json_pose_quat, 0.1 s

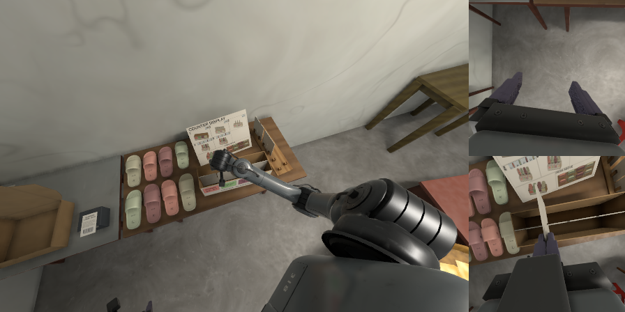R 492 -270 1080, 33 -23 -92, -55 -84 1, 6. L 326 328 1067, 35 14 -93, -48 -82 -30, 94. Base. Head -49 60. Camera 204 -50 1785, 33 -37 -87, -75 -66 0
{"right": {"position": [0.492, -0.270, 1.080], "rotation": [0.064, 0.938, -0.278, 0.196], "gripper": 0.006}, "left": {"position": [0.326, 0.328, 1.067], "rotation": [0.117, -0.942, 0.276, -0.151], "gripper": 0.094}, "base": [0.000, 0.000, 0.000], "head": [-0.848, 1.051]}

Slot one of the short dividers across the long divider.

{"right": {"position": [0.504, -0.245, 1.073], "rotation": [0.060, 0.938, -0.279, 0.198], "gripper": 0.000}}
